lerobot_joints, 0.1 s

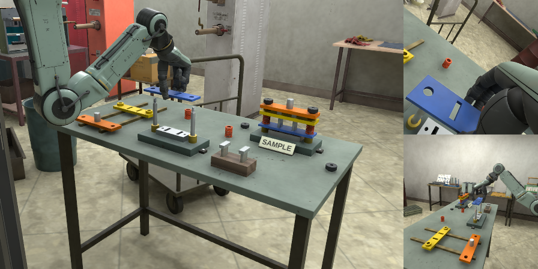R joints -23 -3 135 12 -96 -15, 430 215 181, 0 1 -100, 73 68 0, 44, tips 19 22 149, 31 85 150, 8 85 150, -13 51 67. Torso joints 708. Base. Camera 218 -998 507, 24 90 -36, 97 -24 4
{"j1.pos": -23.1, "j2.pos": -3.4, "j3.pos": 134.6, "j4.pos": 12.2, "j5.pos": -95.5, "j6.pos": -14.9, "grip.pos": 39, "thumb_x.pos": 19.5, "thumb_y.pos": 21.6, "thumb_z.pos": 148.7, "index_x.pos": 31.1, "index_y.pos": 85.0, "index_z.pos": 149.8, "middle_x.pos": 8.4, "middle_y.pos": 85.2, "middle_z.pos": 149.6, "ring_x.pos": -13.4, "ring_y.pos": 50.8, "ring_z.pos": 67.2, "t1.pos": 707.8, "forward.pos": 0.0, "left.pos": 0.0, "turn_left.pos": 0.0}

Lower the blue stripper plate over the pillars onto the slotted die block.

{"j1.pos": -21.5, "j2.pos": -3.4, "j3.pos": 134.2, "j4.pos": 12.6, "j5.pos": -95.3, "j6.pos": -16.3, "grip.pos": 26, "thumb_x.pos": 23.5, "thumb_y.pos": 65.3, "thumb_z.pos": 134.6, "index_x.pos": 28.4, "index_y.pos": 62.3, "index_z.pos": 142.8, "middle_x.pos": 7.2, "middle_y.pos": 63.3, "middle_z.pos": 141.4, "ring_x.pos": -13.4, "ring_y.pos": 50.9, "ring_z.pos": 67.1, "t1.pos": 708.0, "forward.pos": 0.1, "left.pos": 0.0, "turn_left.pos": 0.0}
